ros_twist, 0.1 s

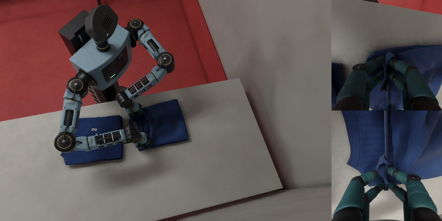R 458 -205 45, 18 21 -96, 62 73 28, 1, tips 18 -11 129, 19 7 130, -19 8 131, -19 -10 130. L 306 -82 47, 18 21 -96, 62 74 27, 0, tips 18 4 130, 19 -9 131, -19 -9 131, -19 8 132. Base. Camera 700 -439 1362, -18 33 -93, 81 58 5

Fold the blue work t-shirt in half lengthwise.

right_twist: {linear: {x: 0.000, y: 0.000, z: 0.000}, angular: {x: 0.00, y: 0.00, z: 0.00}}
right_gripper: {position: 0.029}
right_thumb: {thumb_x: 0.000, thumb_y: -0.031, thumb_z: 0.004}
right_index: {index_x: 0.000, index_y: 0.039, index_z: 0.003}
right_middle: {middle_x: 0.000, middle_y: 0.042, middle_z: 0.002}
right_ring: {ring_x: 0.000, ring_y: -0.040, ring_z: 0.004}
left_twist: {linear: {x: 0.000, y: 0.000, z: 0.000}, angular: {x: 0.00, y: 0.00, z: 0.00}}
left_gripper: {position: 0.029}
left_thumb: {thumb_x: 0.005, thumb_y: 0.038, thumb_z: 0.001}
left_index: {index_x: 0.000, index_y: -0.041, index_z: 0.004}
left_middle: {middle_x: 0.000, middle_y: -0.040, middle_z: 0.002}
left_ring: {ring_x: 0.000, ring_y: 0.049, ring_z: 0.002}
cmd_vel: {linear: {x: 0.000, y: 0.000}, angular: {z: 0.00}}
